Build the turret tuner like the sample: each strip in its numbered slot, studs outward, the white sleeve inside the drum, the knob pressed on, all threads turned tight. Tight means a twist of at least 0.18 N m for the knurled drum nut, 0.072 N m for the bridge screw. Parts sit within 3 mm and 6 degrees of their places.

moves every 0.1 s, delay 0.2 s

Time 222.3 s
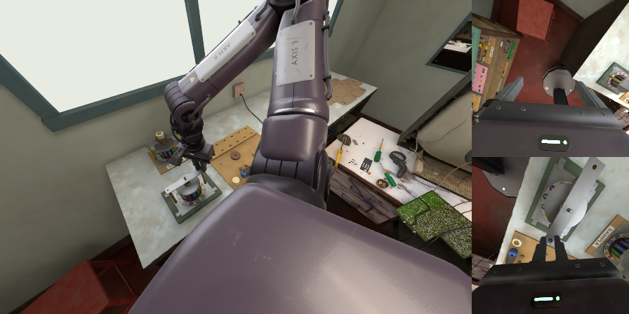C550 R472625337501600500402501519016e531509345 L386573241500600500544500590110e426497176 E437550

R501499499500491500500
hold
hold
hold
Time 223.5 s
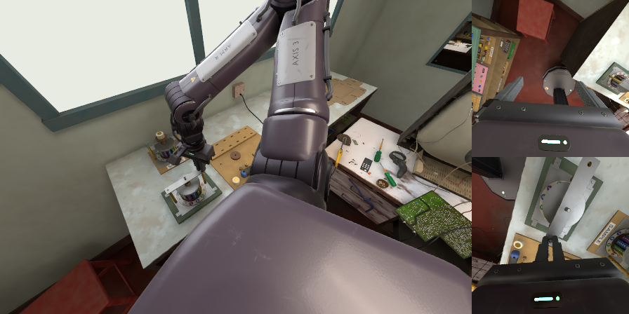C550 R472625337500600500411500545008e532510346 L386573241500600500544500590110e427497175 E437550

R501499499500557499500
R501499499500557499500
R501499499500557500500
R501499499500557500500
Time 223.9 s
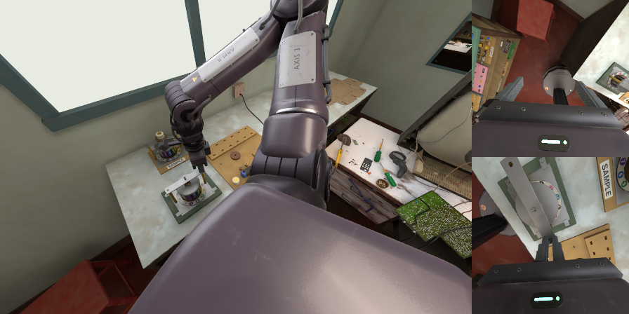C550 R471625337500600500476500597008e534515349 L386573241500600500544500590110e426497176 E437550

R501500499500557500500
R501500499500557500500
R501500499500557500500
R501500499500557500500
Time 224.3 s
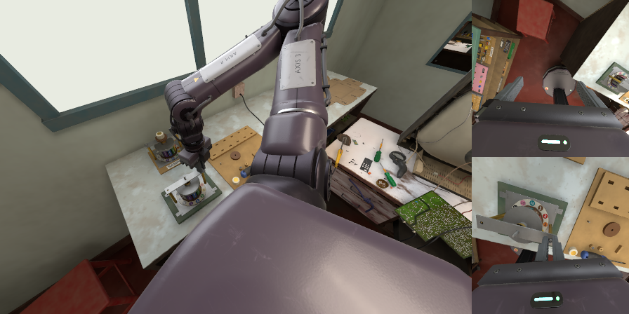C550 R471625337500600500558500581008e536519351 L386573241500600500544500590110e426497176 E437550

R501500499500557500500e500510504
R501500499500557500500
R501500499500557500500
R501500499500557500500
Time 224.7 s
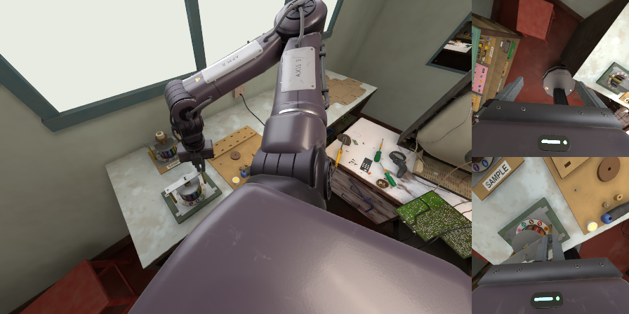C550 R471625337500600500600500509008e537523353 L386573241500600500544500590110e426497176 E437550

R501500499500557500500
R501500499500557500500
R501500499500557500500
R501500499500557500500
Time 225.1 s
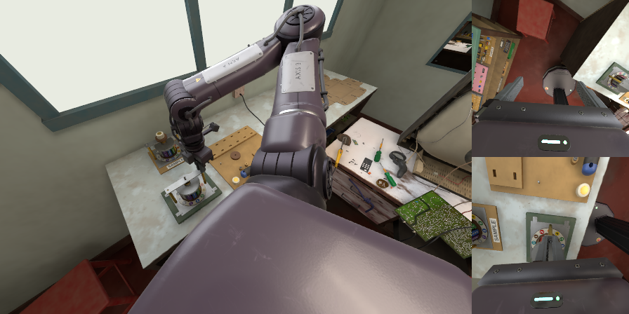C550 R471625337500600500571500430008e538526354 L386573241500600500544500590110e426497176 E437550

R501500499500558500500e499507503
R501500499500557500500
R501500499500557500500
R501500499500554500510
